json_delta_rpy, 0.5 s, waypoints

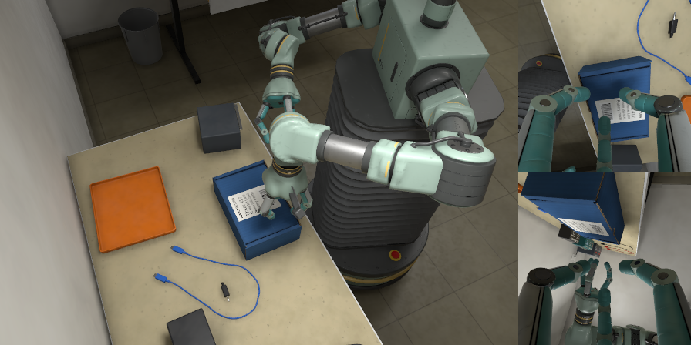R 416 201 164, 9 89 -44, -96 19 18, 44, tips 0 -30 147, 26 15 147, -26 15 147. L 435 392 152, 3 0 -100, 76 64 3, 45, tips 0 30 146, 27 -15 146, -26 -15 146. Base. Camera 529 888 978, -5 -58 -81, -100 7 1

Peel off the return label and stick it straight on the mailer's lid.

{"right": {"position": {"x": 0.1, "y": -0.5, "z": 0.0}, "thumb": {"thumb_x": 0.0, "thumb_y": -0.1, "thumb_z": 0.0}, "index": {"index_x": 0.1, "index_y": 0.1, "index_z": -0.1}, "middle": {"middle_x": -0.2, "middle_y": 0.0, "middle_z": -0.1}}, "left": {"position": {"x": -32.2, "y": 59.4, "z": 21.9}, "rotation": {"roll": 0.2, "pitch": 0.3, "yaw": 0.0}, "grip": 0.31, "thumb": {"thumb_x": 0.0, "thumb_y": 0.2, "thumb_z": 0.0}, "index": {"index_x": -0.1, "index_y": -0.4, "index_z": 0.4}, "middle": {"middle_x": -0.1, "middle_y": 0.1, "middle_z": 0.4}}}
